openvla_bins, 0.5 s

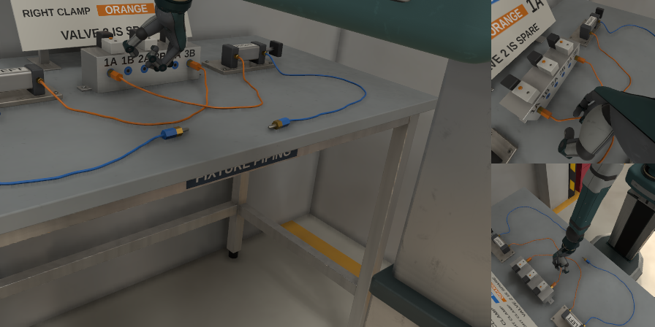R -200 -186 982, -74 63 22, 51 31 80, 15, tips 17 26 106, 17 68 107, 7 44 74. Camera 358, 9 -90 -43

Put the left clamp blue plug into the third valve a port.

143 135 110 180 83 103 39 128 128 128 128 128 128 128 128 128
